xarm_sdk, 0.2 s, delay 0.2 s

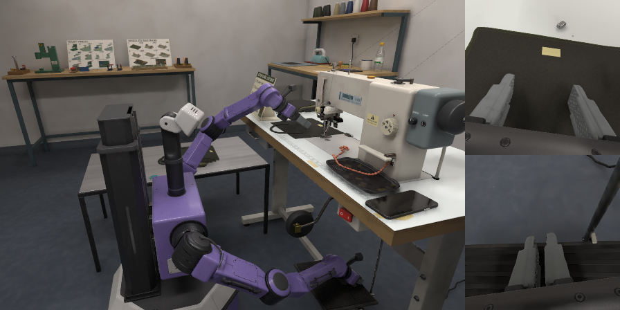R 771 -166 150, 74 13 -66, 16 -99 0, 13. L 611 137 780, 79 -1 -61, -1 -100 0, 70. Base. Camera 22 -959 1127, 22 90 -38, 97 -25 -1
right.set_servo_cartesian([771.0, -165.5, 150.1, -179.8, -48.7, 9.3])
right.set_gripper_position(114)
left.set_servo_cartesian([610.8, 137.5, 780.1, -179.7, -52.4, -0.7])
left.set_gripper_position(633)
base.move(0.0, 0.0, 0.0)

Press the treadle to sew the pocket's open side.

right.set_servo_cartesian([769.4, -165.4, 154.2, -180.3, -47.6, 9.6])
right.set_gripper_position(117)
left.set_servo_cartesian([620.0, 137.0, 776.0, -180.1, -52.0, -0.5])
